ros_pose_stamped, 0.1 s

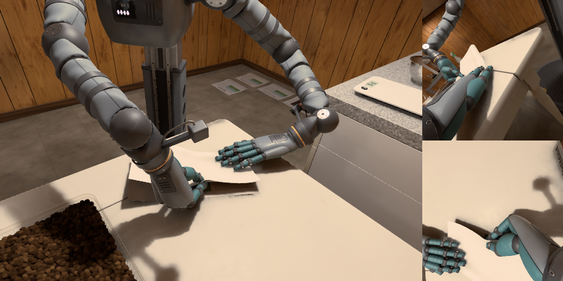R 379 204 780, -75 31 -58, 66 25 -71, 0, tips 15 39 125, 23 49 125, 4 46 124, -12 43 119, -28 49 109. L 241 328 715, 14 -26 -96, -22 93 -28, 34, tips 55 -104 75, 27 -147 92, 2 -158 96, -18 -147 95, -40 -124 85. Camera 771 253 1192, -80 -6 -60, -12 99 6
right_pose: {position: {x: 0.3791, y: 0.2043, z: 0.7803}, orientation: {x: -0.595, y: -0.661, z: 0.151, w: 0.432}}
right_gripper: {position: 0.0000}
right_thumb: {thumb_x: 0.0154, thumb_y: 0.0388, thumb_z: 0.1252}
right_index: {index_x: 0.0227, index_y: 0.0485, index_z: 0.1250}
right_middle: {middle_x: 0.0044, middle_y: 0.0462, middle_z: 0.1242}
right_ring: {ring_x: -0.0115, ring_y: 0.0426, ring_z: 0.1193}
right_little: {little_x: -0.0276, little_y: 0.0488, little_z: 0.1092}
left_pose: {position: {x: 0.2411, y: 0.3281, z: 0.7147}, orientation: {x: -0.120, y: 0.982, z: -0.138, w: 0.055}}
left_gripper: {position: 0.0338}
left_thumb: {thumb_x: 0.0552, thumb_y: -0.1037, thumb_z: 0.0747}
left_index: {index_x: 0.0267, index_y: -0.1471, index_z: 0.0918}
left_middle: {middle_x: 0.0017, middle_y: -0.1579, middle_z: 0.0960}
left_ring: {ring_x: -0.0176, ring_y: -0.1471, ring_z: 0.0951}
left_little: {little_x: -0.0395, little_y: -0.1235, little_z: 0.0848}

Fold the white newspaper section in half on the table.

right_pose: {position: {x: 0.3787, y: 0.2015, z: 0.7745}, orientation: {x: -0.595, y: -0.659, z: 0.153, w: 0.433}}
right_thumb: {thumb_x: 0.0181, thumb_y: 0.0654, thumb_z: 0.1138}
right_index: {index_x: 0.0193, index_y: 0.0349, index_z: 0.1185}
right_middle: {middle_x: 0.0048, middle_y: 0.0427, middle_z: 0.1221}
right_ring: {ring_x: -0.0126, ring_y: 0.0479, ring_z: 0.1213}
left_pose: {position: {x: 0.2387, y: 0.3294, z: 0.7077}, orientation: {x: -0.118, y: 0.984, z: -0.124, w: 0.051}}
left_gripper: {position: 0.0188}
left_thumb: {thumb_x: 0.0553, thumb_y: -0.1036, thumb_z: 0.0747}
left_index: {index_x: 0.0273, index_y: -0.1430, index_z: 0.0975}
left_middle: {middle_x: 0.0062, middle_y: -0.1513, middle_z: 0.1036}
left_ring: {ring_x: -0.0176, ring_y: -0.1456, ring_z: 0.0966}
left_little: {little_x: -0.0397, little_y: -0.1245, little_z: 0.0840}
